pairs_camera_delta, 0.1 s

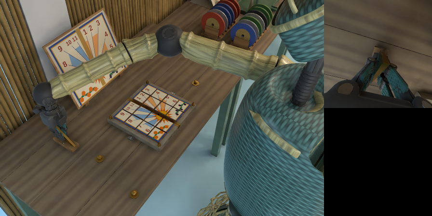R -413 106 1315, 0 67 74, 57 -61 55, 9. Base. Camera 1095, 0 -67 -74

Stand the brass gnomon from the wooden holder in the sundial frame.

position x=+5 y=-21 z=-18 rotation rx=+0.0 ry=-0.1 rz=+0.1 grip=-9 | base forward=+0 left=+0 turn_left=+0.0
